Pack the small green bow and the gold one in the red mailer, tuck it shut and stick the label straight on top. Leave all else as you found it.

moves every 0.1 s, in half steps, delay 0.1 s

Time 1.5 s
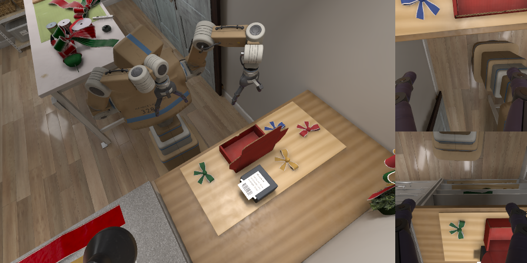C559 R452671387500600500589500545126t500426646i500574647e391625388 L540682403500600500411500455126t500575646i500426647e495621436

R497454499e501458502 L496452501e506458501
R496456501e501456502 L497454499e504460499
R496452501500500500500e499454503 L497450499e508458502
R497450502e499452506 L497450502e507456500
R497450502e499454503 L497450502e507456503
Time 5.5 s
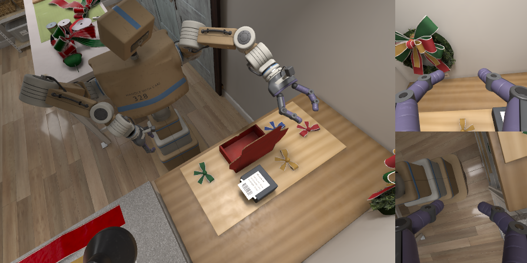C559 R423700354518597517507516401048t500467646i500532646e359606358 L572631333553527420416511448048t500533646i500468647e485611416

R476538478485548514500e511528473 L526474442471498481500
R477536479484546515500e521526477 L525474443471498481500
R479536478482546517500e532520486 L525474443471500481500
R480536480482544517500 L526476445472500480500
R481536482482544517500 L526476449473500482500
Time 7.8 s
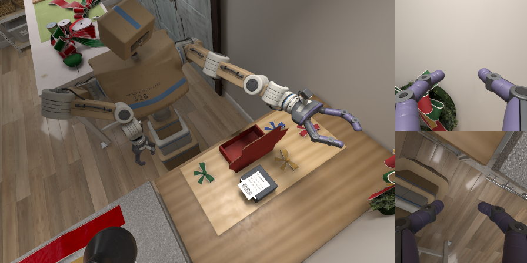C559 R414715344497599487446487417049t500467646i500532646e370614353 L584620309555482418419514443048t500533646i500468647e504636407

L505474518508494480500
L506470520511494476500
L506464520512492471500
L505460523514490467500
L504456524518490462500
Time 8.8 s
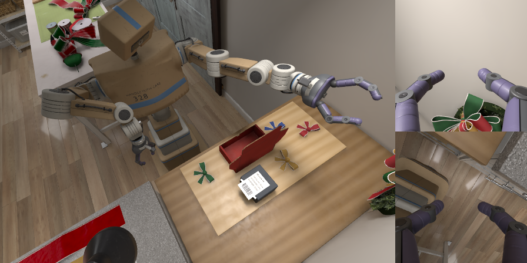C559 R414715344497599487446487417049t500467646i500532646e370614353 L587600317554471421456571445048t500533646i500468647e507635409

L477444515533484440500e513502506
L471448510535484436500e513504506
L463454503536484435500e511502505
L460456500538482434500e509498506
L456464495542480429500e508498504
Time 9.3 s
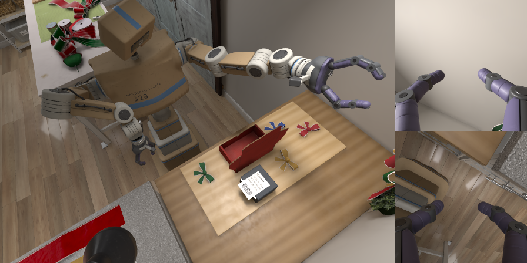C559 R414715344497599487446487417049t500467646i500532646e370614353 L581587318548468419509594468048t500533646i500468647e507634410

L453472490542480429500e505498504
L450480485545480427500e504496502
L449494481548478428500e503498501
L451504477550478427500
L455514475552478425500
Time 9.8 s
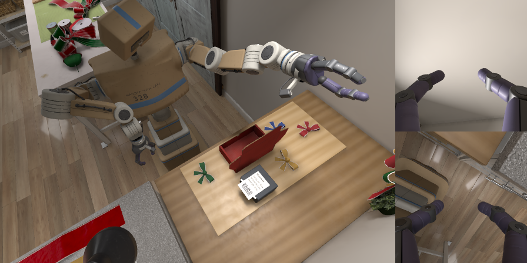C559 R414715344497599487446487417049t500467646i500532646e370614353 L570583313545473415567573512048t500533646i500468647e507634409

L457522475552478425500
L462532475553476424500
L469542475554476426500e498506497
L479550478555476428500e501506497
L489556483556476429500e498506497
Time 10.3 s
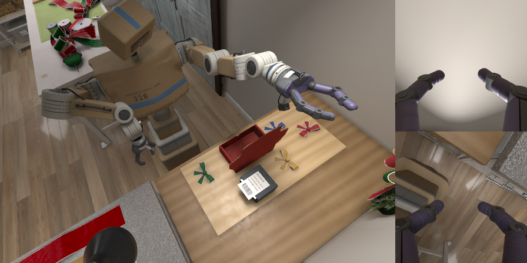C559 R414715344497599487446487417049t500467646i500532646e370614353 L561591305548483414587503548048t500533646i500468647e506636408

L494556487555476430500e496508493
L499558491555476430500e496512493
L507562496556474432500e494512494
L514558503554474436500
L519554507553474434500
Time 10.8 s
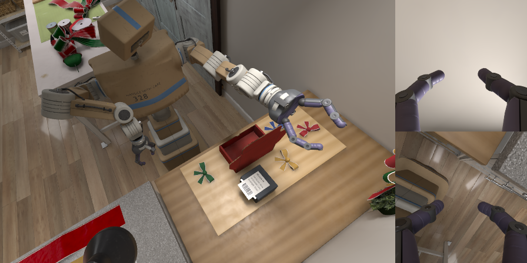C559 R414715344497599487446487417049t500467646i500532646e370614353 L563607301560492420555432548048t500533646i500468647e505639407

L521550510550476438500
L524544515550476441500
L525540520548476445500
L524536522546476446500e508522497
L525532524543478448500e513526498
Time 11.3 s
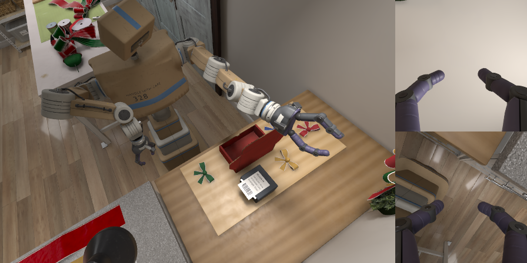C559 R414715344497599487446487417049t500467646i500532646e370614353 L571620303572490432497401512048t500533646i500468647e505643405

L526524526541478449500e508520502
L524518525537480454500e501518497
L522512526536480457500
L519512526532482462500
L514508524529484464500
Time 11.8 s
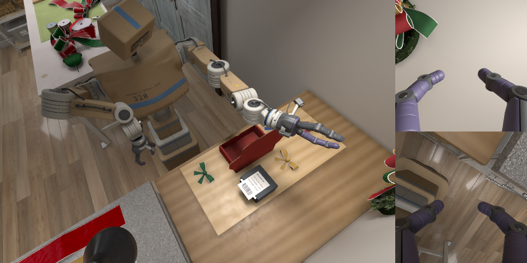C559 R414715344497599487446487417049t500467646i500532646e370614353 L578625307577481439462410479048t500533646i500468647e506648405

L513504523525486469500
L512502521522486471500
Re504502499 L506500520520488475500
L502498518516490480500
L504504517513492484500
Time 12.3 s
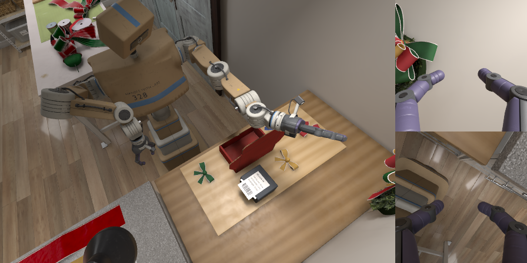C559 R414716344497599487446487417049t500467646i500532646e371614353 L582626310579474444445429456048t500533646i500468647e508651405

L500490514508496487500
L499498513506496491500
hold
hold
L494498509500500500500
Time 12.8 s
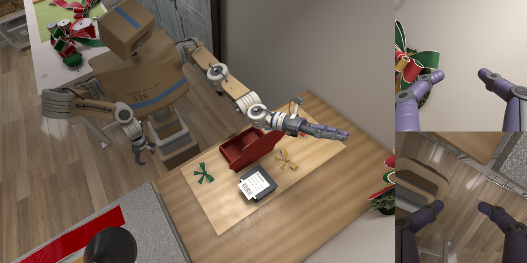C559 R414715344497599487446487417049t500467646i500532646e371614353 L583626311578470445441437450048t500533646i500468647e507651405

hold
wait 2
R497498502500502500500 L490506511506502501500
R497498502499504498500e501506497 L482508519511506502500e595470564
R499498503499504498500 L477506527514508503500
R501496504498506497500 L472502538518512505500
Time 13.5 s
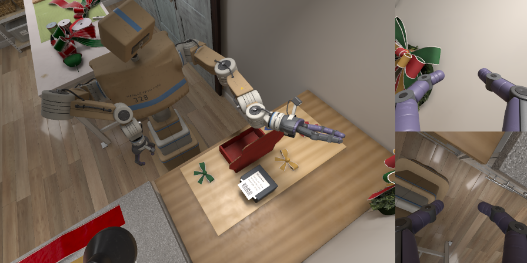C559 R414715344497599486444487418049t500467646i500532646e370614353 L581627313577475442440439448048t500533646i500468647e522646415

R497506502497510495500 L462522532527516508500
R496504501497514492500 L452520536532520508500
R497504502497516492500 L450520537533520510500
R497504502496516491500 L451522539533520510500
R497504502496516491500 L451522539535520510500
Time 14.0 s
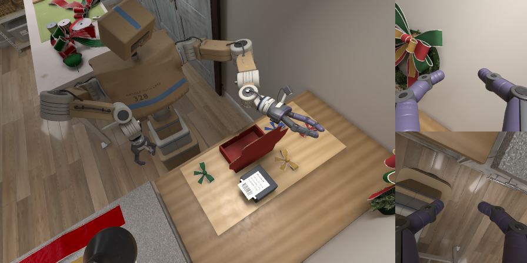C559 R414717344501599484434489426049t500467646i500532646e368615352 L570634322568497427436449443048t500533646i500468647e535642432

R497504502496516491500 L452522536535520510500
R496504501497516492500 L454522535535518510500
R494504502496518493500 L452522536535518510500
R497504502495516492500 L454522535534518511500
R497504502496516491500 L452522536535520510500
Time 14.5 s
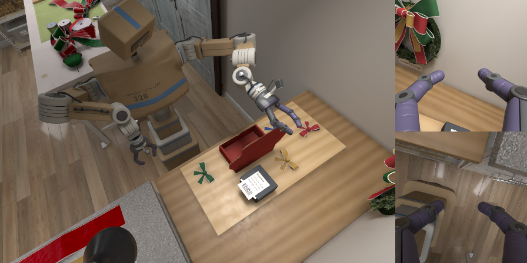C559 R414718344506598480423491436049t500467646i500532646e367616350 L559641331554524420430461441048t500533646i500468647e537639438

R497504502496516491500 L452524536535520510500
R497504502497516492500 L452522536535518510500
R497504502497516492500 L453524534535518510500e484460501
R496504501496516491500 L453524534535518510500e481454503
R494504502495516492500 L455522534533518510500e480452506
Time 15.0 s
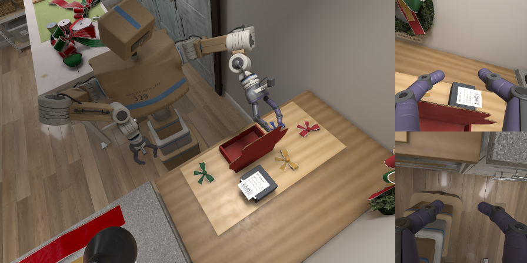C559 R414720344510597476415496448049t500467646i500532646e367617349 L547649339538552424423473443048t500533646i500468647e535631440

R495504503496516493500 L454522535534518509500e476454504
R497502502496514493500 L454522535534518509500e473456499
R497502502498510494500 L458522530532518508500e473462496
R498502501499508496500 L466516525524514508500e477470494
R498500501499506498500 L477510515516510506500e481478493
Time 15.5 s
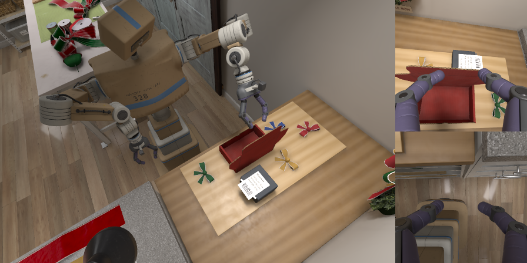C559 R414721344512595473409500458049t500467646i500532646e367618349 L537656347523573436416482449048t500533646i500468647e530621441

Le490492492
L495498503
hold
hold
R497498502 B502502500
L497498502502500499500 B508509501
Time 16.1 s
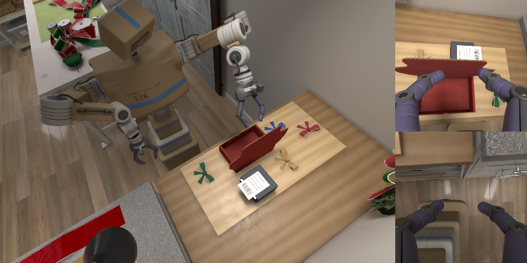C559 R414721344512595472409499459049t500467646i500532646e368618349 L535656348521575438415482450048t500533646i500468647e529620441

B516518503
B524526504
B531534505
B537540506
B540544507
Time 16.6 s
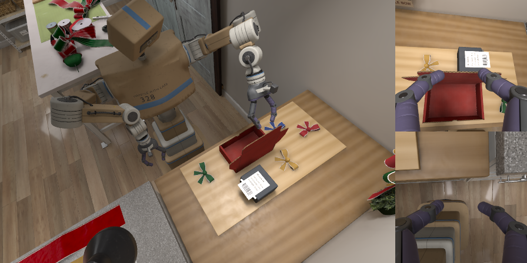C559 R430721340512595472409500458049t500467646i500532646e388618344 L552657345522576439416483449048t500533646i500468647e547620437

B543547507
B542547507
L496494505 B542546507
B539543506
B534538505
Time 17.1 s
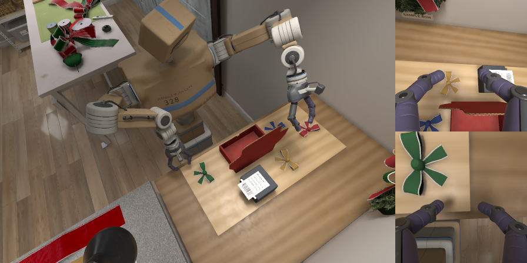C559 R464721332513595472410499456049t500467646i500532646e420618335 L585657341523576439417482447048t500533646i500468647e577619433

B528532504
B521523504
B513514502
hold
hold
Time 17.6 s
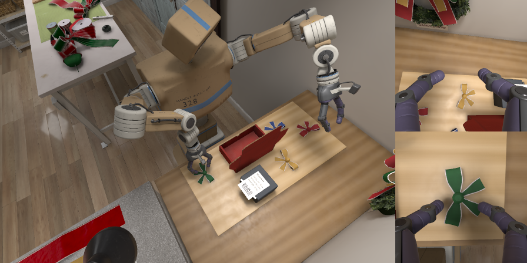C559 R481721329513595473411499455049t500467646i500532646e435618332 L603657339524576439418482446048t500533646i500468647e591619431

hold
hold
hold
hold
hold
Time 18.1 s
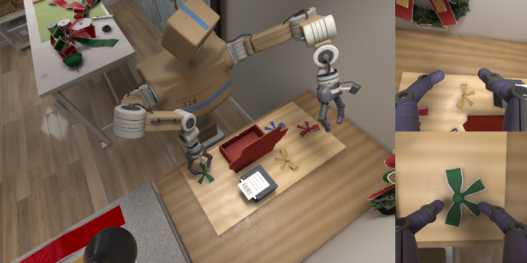C559 R481721329513595473411499455049t500467646i500532646e435618332 L602657339524576439418482446048t500533646i500468647e591619431

hold
L488522503505504501500e498500492
L480552502514508504500e494498490
L473578502520512507500e491498485
R498500501 L469590502523512507500e490506476
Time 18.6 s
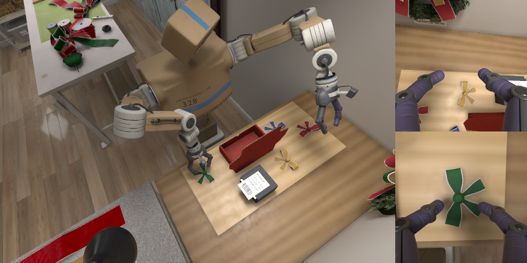C559 R481721329513595473411499455049t500467646i500532646e435618332 L600664339520580443416484448048t500533646i500468647e590619430

L466596501526514508500e493518465
L466598501526514508500
L466598501524514509500
L467598503524514509500
R498498501499500498500 L467598503526514508500
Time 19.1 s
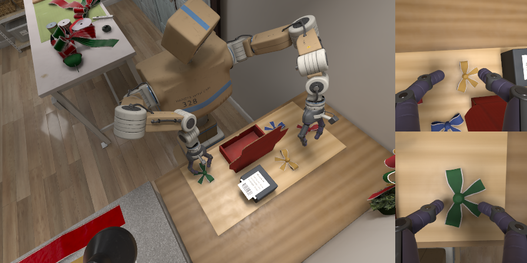C559 R481722329513595473411499455049t500467646i500532646e435618332 L592690339508591460411489455048t500533646i500468647e589626420

L469596502526514508500
R497500502 L469600502526514508500
L472596500524514509500
L479582501520512507500
L486564499515510505500
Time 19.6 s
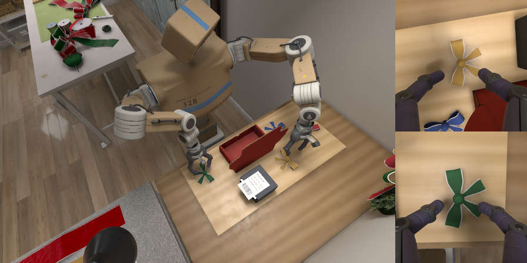C559 R481722329514595472411500455049t500467646i500532646e435618332 L585715340497598482407491464048t500533646i500468647e583637406

L493532500508506502500
L497510502
hold
hold
hold
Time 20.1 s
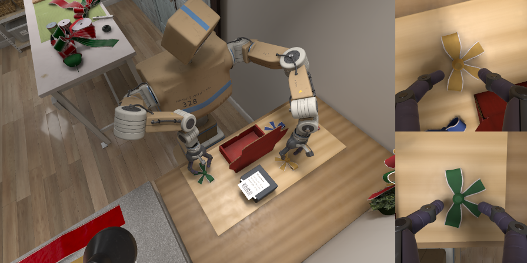C559 R481722329514595472411500455049t500467646i500532646e435618332 L583722340495599487406491467048t500533646i500468647e581640403

hold
L498496504
L497496506
hold
hold
hold
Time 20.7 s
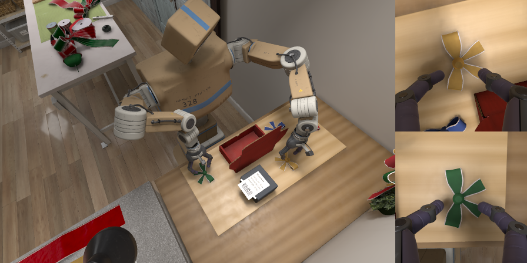C559 R481722329514595472411500455049t500467646i500532646e435618332 L583722340495599487406491467048t500533646i500468647e581640403

R503516501500498500500t500505500i500495500 L502516499t500495500i500505500
R509534499 L502534496
R509544499500498500500t500505500 L502546496t500495500i500505500
R506536499t500505500i500495500 L502538499500498500500t500494500i500505500
R500522500t500505500i500495500 L498522501t500494500i500505500
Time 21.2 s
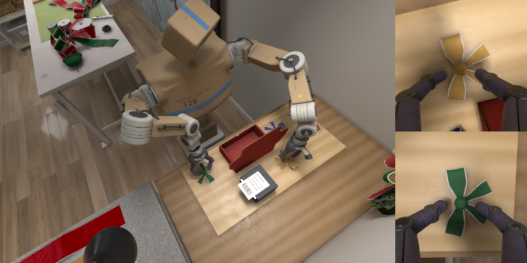C559 R483730328514595473411500454037t500473646i500527646e439624329 L584730339495599487406491467036t500526646i500473647e581645401

Rt500505500i500495500 L498506504500500500500t500494500i500505500
Rt500505500i500495500 Lt500494500i500505500
Rt500505500i500495500 Lt500494500i500505500
Rt500505500i500495500 Lt500494500i500505500
Rt500505500i500495500 Lt500494500i500505500
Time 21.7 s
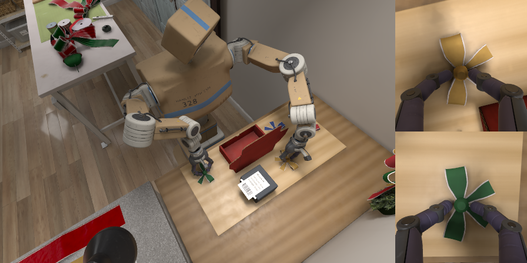C559 R483731328514595473411500454022t500481646i500519646e440625329 L584731339495599487406491467019t500517646i500481647e581646401

Rt500505500i500495500 Lt500494500i500505500
Rt500501500i500499500 Lt500497499i500504499
Rt500503499i500495498 Lt500495497i500509496
Rt500506497i500490496 Lt500492495i500514494
R499496498t500508496i500487495 L498496501500498500500i500513495
R496480481 L499480498499492503500t500494498i500507498
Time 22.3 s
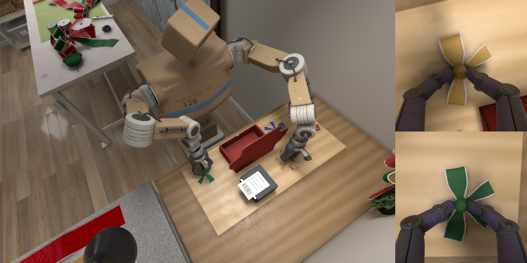C559 R483731328514595473411500454016t500484646i500517646e440625329 L584731339495599487406491467015t500515646i500483646e581646401

R496464463t500505498i500492497e455490487 L502462496499484503500i500507498
R503452454500498500500i500493498e452496486 L508456505499478505500
R513450455 L516460519499476505500
R534446459t500505499 L525462539499470505500
R552444462 L527464549499468505500
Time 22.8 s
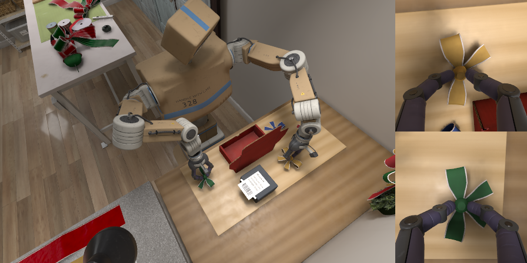C559 R484721318514595473412500453016t500484645i500516646e432622328 L587722340494599485413488452015t500514646i500483646e584641406

R557454471500498500500 L522472550500472507500
R549464476 L514480540500480504500
R525482487 L506488522501490502500
R507492496
hold
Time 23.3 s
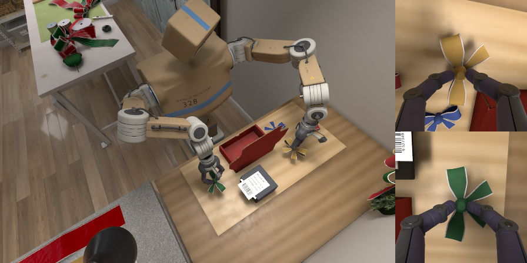C559 R496713312514595473412500452015t500484646i500516646e437621330 L592717349493598484424484437014t500514646i500483646e591639414

L495498503
hold
hold
hold
B493506501
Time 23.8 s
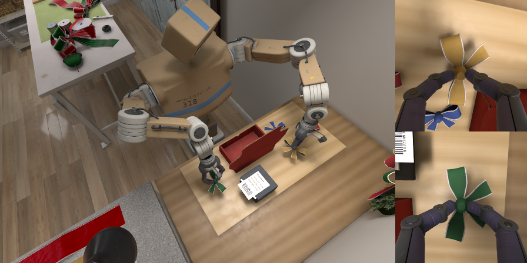C559 R496713312515595473412500452015t500485646i500516646e437621330 L592717349493598484424485437014t500514646i500483646e591639414

B482515501
B469525502
B463530502
B462531503
B467527502
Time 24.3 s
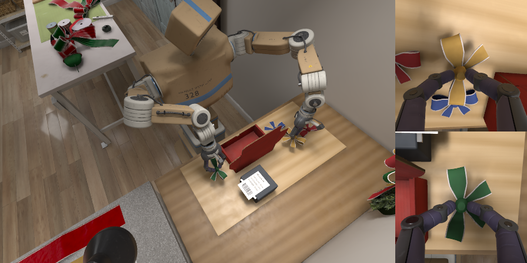C559 R499712331515595473413500451015t500485646i500516646e440621349 L595717369493598484424484436014t500514646i500483646e595639433

B477518502
hold
hold
hold
hold
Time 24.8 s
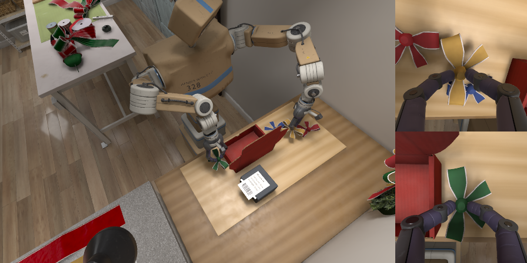C559 R501714337515595474413500451015t500485646i500516646e442621355 L596718375493599484425485436014t500514646i500483646e595639440

hold
hold
hold
hold
hold
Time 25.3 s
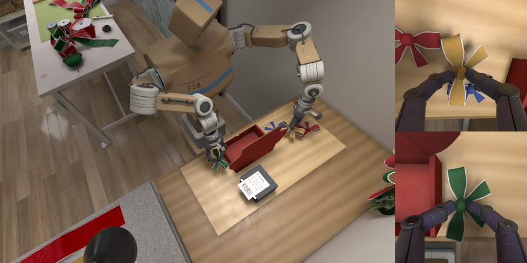C559 R501713338515595473413500451014t500485646i500516646e442621356 L596717376493598484425485436014t500514646i500483646e595639441

hold
R503496505 L495496503
R523488517 L483492503500496500500
R550480531500498500500 L470488504500492500500
R577482546501498502500 L455484505502486499500e489480497
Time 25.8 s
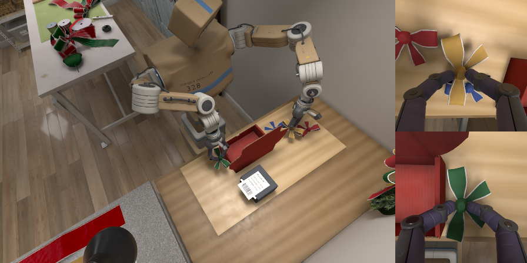C559 R506711340515595473413500451014t500485646i500516646e446620358 L594717376494599484426485434014t500514646i500483646e595639441

R593488553501498502500 L443482505502482499500
R593502553501496502500 L434480506502480499500i500508497
R581518544 L430480503502480499500t500494498i500510497e479480487
R556542525 L430480499502480499500t500493497i500511496e473480481
R533562509 L431482496502480499500t500492497i500512496e465476476
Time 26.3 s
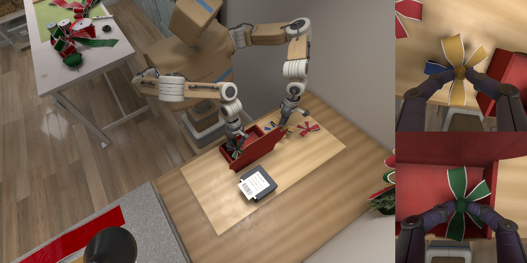C559 R527715351513596475414499449014t500485646i500516646e466626369 L578713376498599484438486422013t500514646i500484646e591633439

R511568496498500497500 L435484491502480499500e462478474
R503562494 L440486488502482499500e461484472
R500546496498502497500 L452490489502486499500
R497530499 L465494492500490500500
R498514501 L482496497500494500500
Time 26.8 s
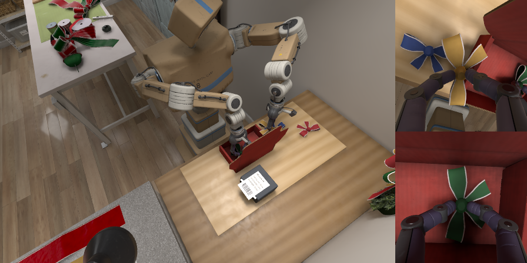C559 R529729350515595473413499450014t500485646i500516646e471636367 L565710373501599486450488414012t500513646i500485646e583629433

R497502502499500498500
hold
R497496502
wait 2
L496496500
hold
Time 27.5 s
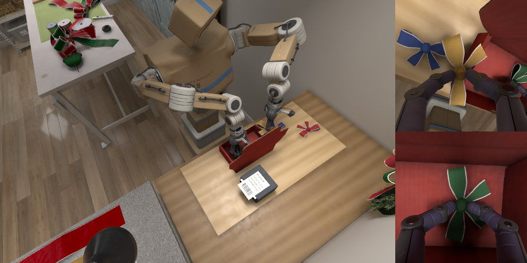C559 R529730350515595473413500450014t500485646i500516646e471636367 L565710373501599486451488414012t500513646i500485646e582629433

hold
hold
Rt500504499i500495499
Rt500501500i500498500
Rt500499500i500501500
Rt500497500i500503500
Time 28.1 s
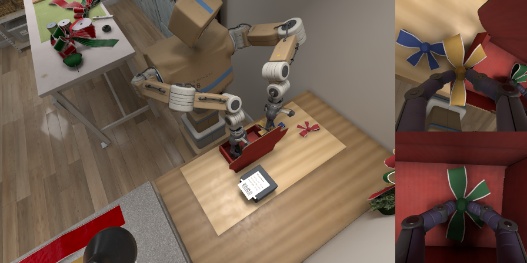C559 R529730350515595473413500450016t500484646i500516647e471636367 L565710373501599486451488414012t500513646i500485646e582629433

Rt500495500i500505500
Rt500492500i500508500
Ri500506500
hold
hold
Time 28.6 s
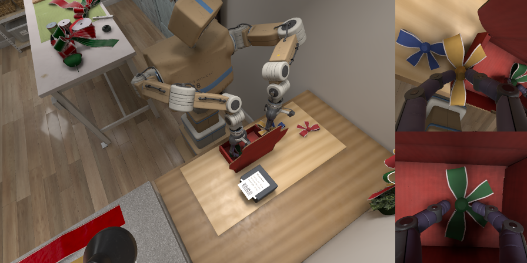C559 R529730350515595473413500450032t500475646i500524647e471636367 L565710373501599486451488414011t500513646i500485646e582629433

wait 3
R498494501
R498478504502510496500
R496460505506520490500
R493444504508528486500
R492436502510530485500
R491430501513532483500
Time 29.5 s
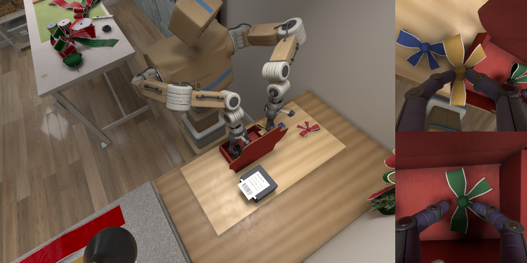C559 R529721351518595475407508463032t500475646i500524647e466631365 L565710373501599486451488414011t500513646i500485646e582629433

R492428498513534483500 L496498500500498500500
R492428498514534485500 L484498493500494500500
R493428495516534484500 L470496487502490499500e466494478
R492426493516534484500 L453496479501484497500e447490468
R492428493516532484500 L443496473501478497500e437494463
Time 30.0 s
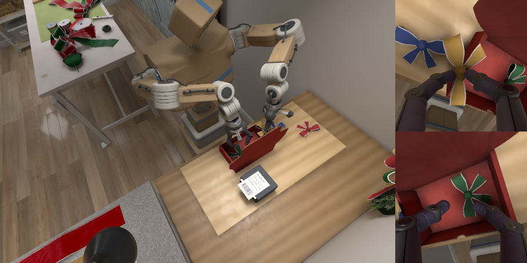C559 R528704350525595480403525494032t500475646i500524647e456624362 L561710371502599487455489411011t500513646i500485646e577628429

R493428492516532484500 L438498469501476497500
R495428491516532484500 L441500469502476499500
R495430491516532484500 L448508474502478499500
R496430493516532484500 L455516478502478499500e436514470
R495432491516532484500 L467524482500480500500
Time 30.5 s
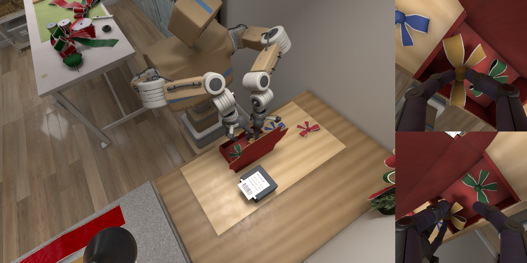C559 R527686347534593485411537525032t500475646i500524647e448618361 L547711363506599489474491404011t500513646i500485646e560630420

R497434490516532484500 L479530487500480500500
R498436485516534484500 L493540488500480500500
R503440482516534484500 L504544486499482498500
R507448475516532484500 L508542491499484498500
R509456472514532485500 L507538496499488498500
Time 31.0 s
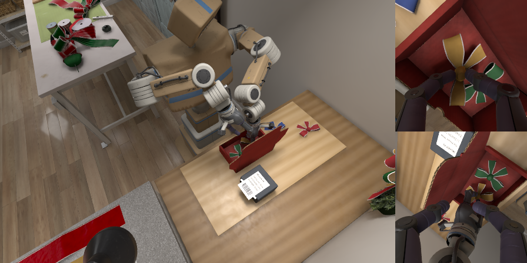C559 R527670343543589487428543555032t500475646i500524647e444615361 L544721359509599491491492401011t500513646i500485646e554638415

R514464464516532484500 L504532500499490498500
R516474460515530487500 L501524502497492499500
R515484461514526488500 L499518503497494499500
R514490471508522491500 L499514503
R507494484504512495500 L499506503500498500500
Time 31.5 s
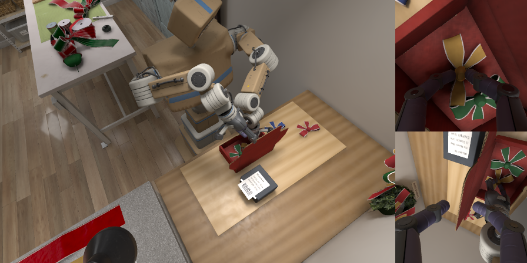C559 R531663333550585487451541577032t500475646i500524647e446617361 L545729358510599491498491400011t500513646i500485646e554643414

R501496497501504497500
hold
hold
R499498503 L500498504
hold
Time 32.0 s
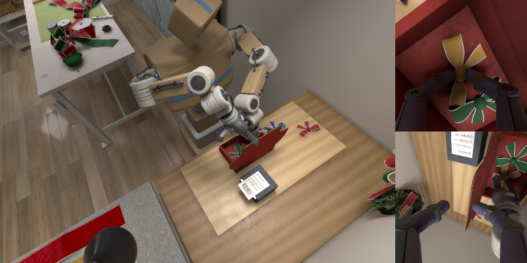C559 R531663332552584486454541579032t500475646i500524647e446617360 L545729358510599491499491400011t500513646i500485646e553643414

R500498504t500505500i500495500 Lt500496498i500505498
Lt500501500i500501500
Rt500505500i500495500 Lt500502500i500498500
Rt500505500i500495500 Lt500504500i500496500
Rt500503499i500496499 Lt500510500i500491500
